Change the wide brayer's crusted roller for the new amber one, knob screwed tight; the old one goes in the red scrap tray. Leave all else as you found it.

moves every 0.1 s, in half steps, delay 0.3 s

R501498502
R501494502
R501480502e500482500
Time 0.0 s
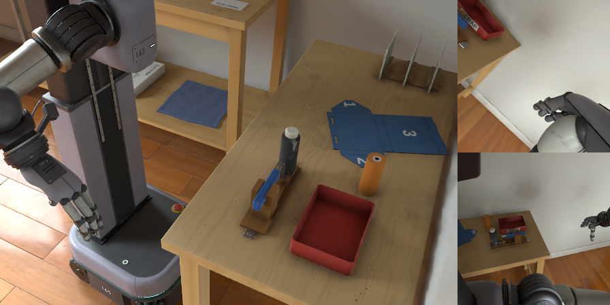C541 R442640375500600500584500446081t513490603i518589604m503590605r489590602e377633432

R503462501e500464500
R503446501e502448499
R502436504e501442497
R501442502e501446497
R501450502e500452500
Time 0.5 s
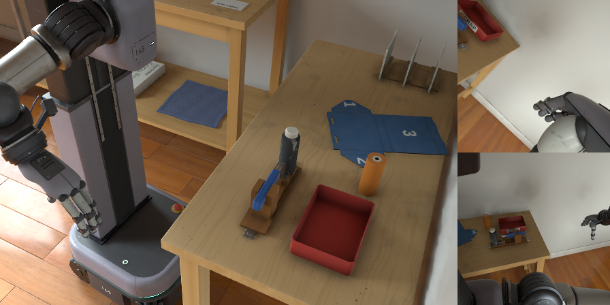C541 R442637375501600500584500446081t513490603i518589604m503590605r489590602e377631431

R501452502e500454500
R501454502e500454500
R501464502e497460504
Re497472504
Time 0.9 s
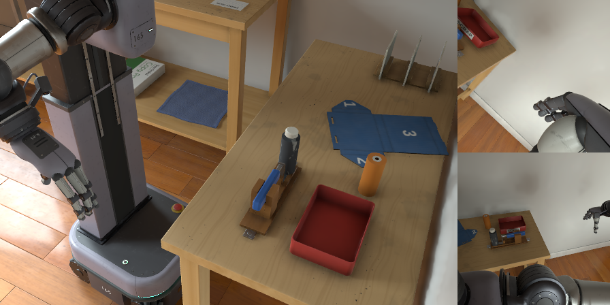C541 R442627375500600500584500446081t513490603i518589604m503590605r489590602e377621431

hold
hold
hold
hold
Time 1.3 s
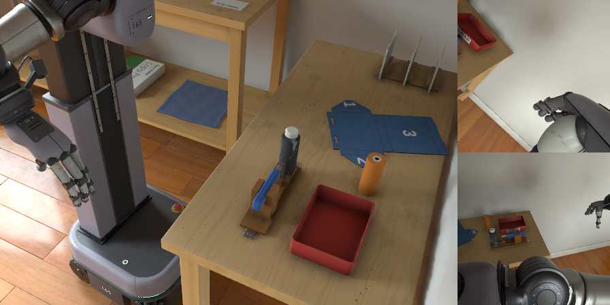C541 R442620375500600500584500446081t513490603i518589604m503590605r489590602e377614431

hold
B501501504
B502505514
B504509526
B506513538
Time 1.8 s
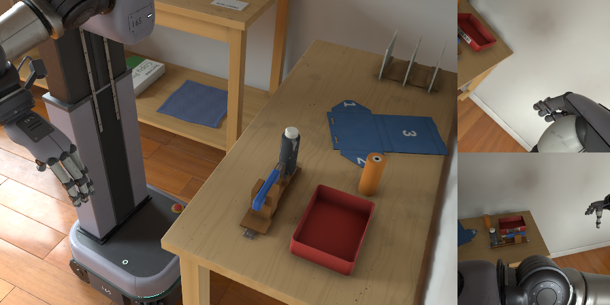C541 R442620375500600500584500446081t513490603i518589604m503590605r489590602e377613432

B509517548
B510521558
B510523565
B511525571
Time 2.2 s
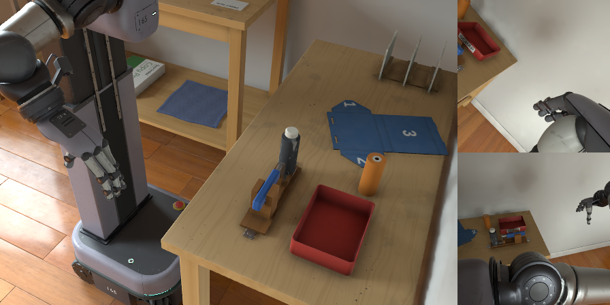C541 R456620379501600500588500453081t513490603i518589604m503590605r489590602e387613430

B512526574
B512527576
B511527575
B511526572
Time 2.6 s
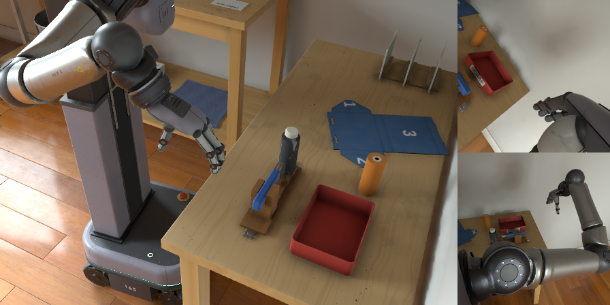C541 R493620394500600500596500471081t513490603i518589604m503590605r489590602e415613430

B510524567
B509521561
B508518552
B507514542
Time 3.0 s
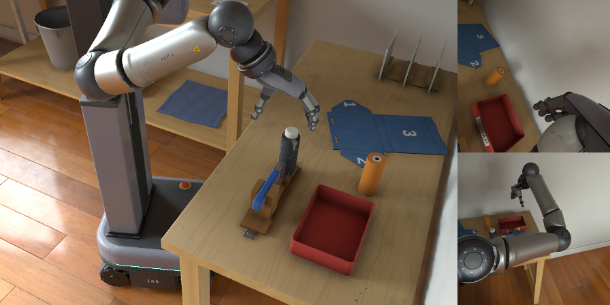C541 R533620420500600500600500493081t513490603i518589604m503590605r489590602e448613438

B506510531
B504506519
hold
hold
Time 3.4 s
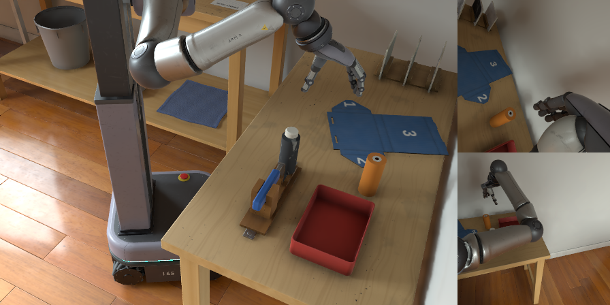C541 R556620444500600500600500509081t513490603i518589604m503590605r489590602e469613447

B500500500
hold
Ri501500500r500491501
Rm501500500r500464495
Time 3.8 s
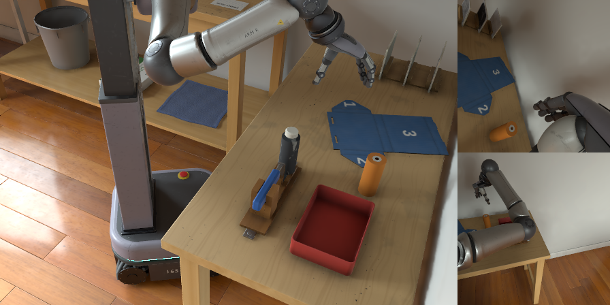C541 R560620449500600500599500513081t513490603i518589604m503590605r489590602e474613450

Ri502500500m502500500r502446473
Rr502456456
Rr502479460
hold
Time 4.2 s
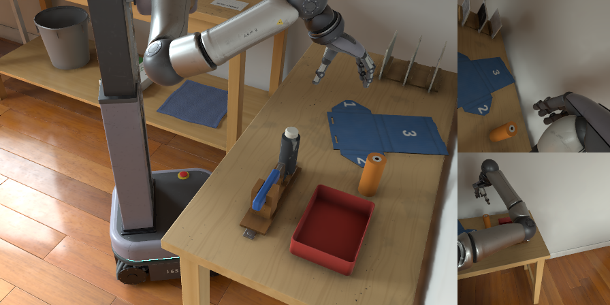C541 R560620449500600500599500513081t513490603i518589604m503590605r489577603e474613450

hold
Rr500500497
R502498504
R505500511501498502500
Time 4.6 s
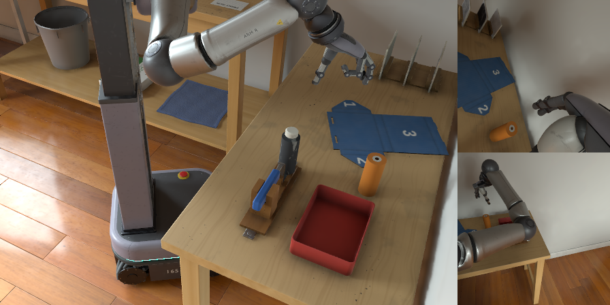C541 R560620449500600500599500513081t513489603i520589604m505590605r491533558e474613450

R512500523502496504500
R520502539502496508500
R525504555504494512500
R528510571505492515500
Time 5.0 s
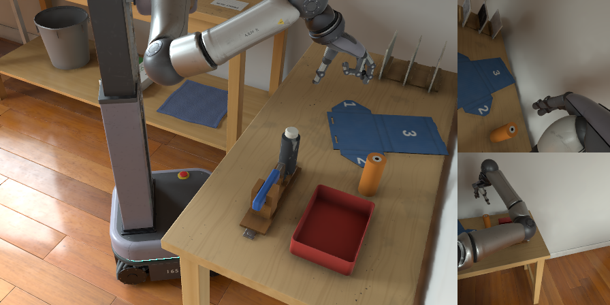C541 R561620450500600501599500514081t513489603i520589604m505590605r491533555e474613450

R530516583506490521500
R529522595506492526500
R524528602504494531500
R515538606503496537500
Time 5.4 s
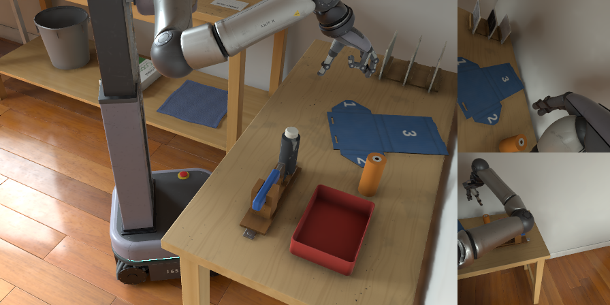C541 R565622460492600503598508518081t513489603i520589604m505590605r491533555e478608449

R504546607500500540500
R492554602497508544500e568422524
R480560590493514548500e570416532
R469562573485522550500e568408542
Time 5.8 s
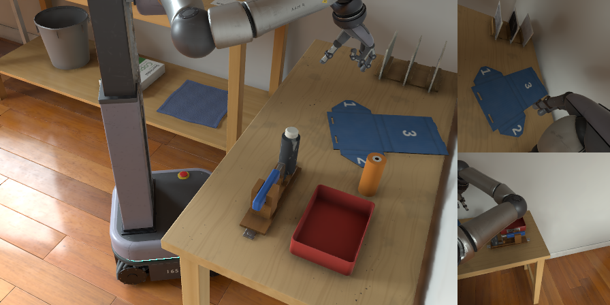C541 R568627478471596505594527522081t513489603i520589604m505590605r491533555e488597449

R459566556478530551500e569410553
R451564536470538548500e568412565
R446558513462544545500e561414574
R445548492455552540500e557418583
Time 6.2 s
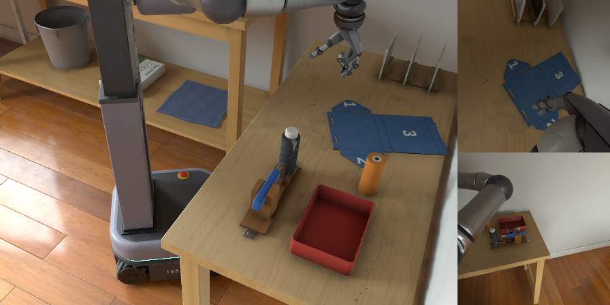C541 R564638494444583503583555511081t513489603i520589604m505590605r491533555e501582455

R446536473449558532500e552422592
R450522458443562524500e547426599
R455510444438564515500e541434605
R456500439435566508500e536444609
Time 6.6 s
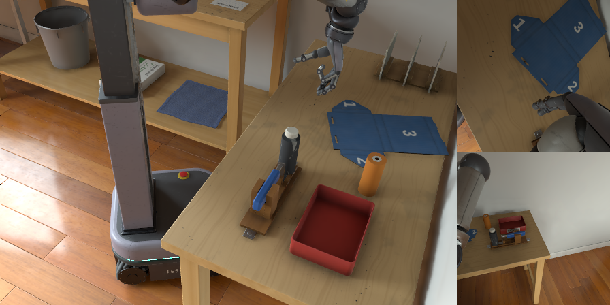C541 R553648495424565505562574474081t513489603i520589604m505590605r491533555e512566468

R454496438436566501500e531456612
R450496440441568494500e527466614
R449494443445568485500e522474612
R457488441449566474500e515480606
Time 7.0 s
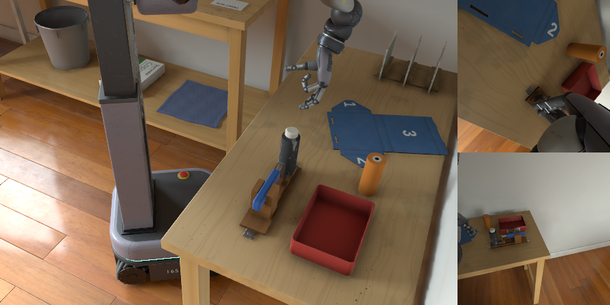C541 R545650486422561513534560427081t513489603i520589604m505590605r491533555e520554486

R468478440450564467500e509488600
R478468437451560460500e506492593
R489460438450556453500e501496582
R501456439455554449500e497496566
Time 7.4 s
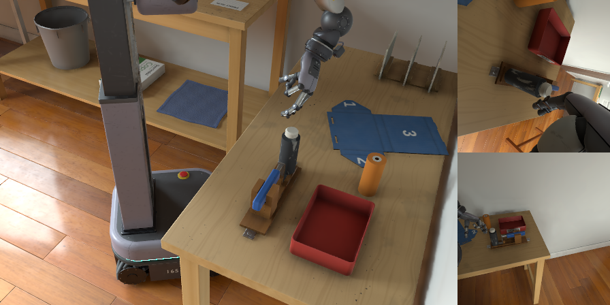C541 R537650475437574522501529404081t513489603i520589604m505590605r491533555e524549506

R510456444457552445500
R514460446464548446500
R514464455471540454500
R510472466479530466500
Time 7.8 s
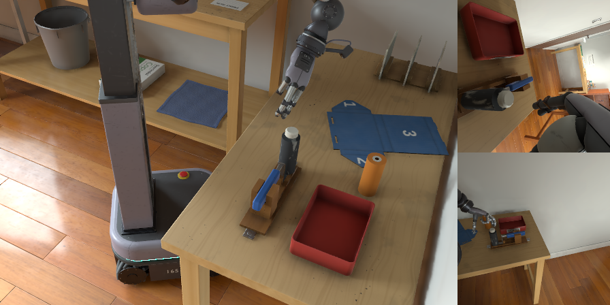C541 R537644463469594514470505405081t513489603i520589604m505590605r491533555e524547521

R508480480487518478500
R503490492
hold
hold
